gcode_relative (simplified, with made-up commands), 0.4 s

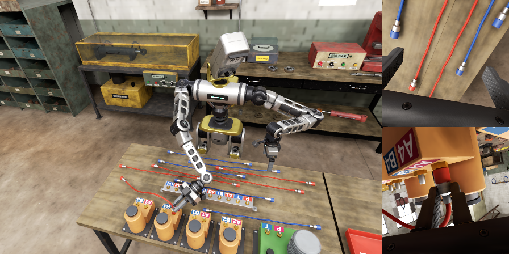R 642 -92 908, 72 -57 -39, 62 78 0, 16. L 292 310 980, 0 0 -100, -98 -20 0, 110. Base. Camera 1146 199 1838, -74 -27 -62, -29 95 -6

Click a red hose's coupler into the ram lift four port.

T1 G91 G1 X-0.9 Y0.3 Z1.9 A-0.3 B-0.1 C0.2 S29.1
T2 G91 G1 X-0.2 Y0.1 Z0.3
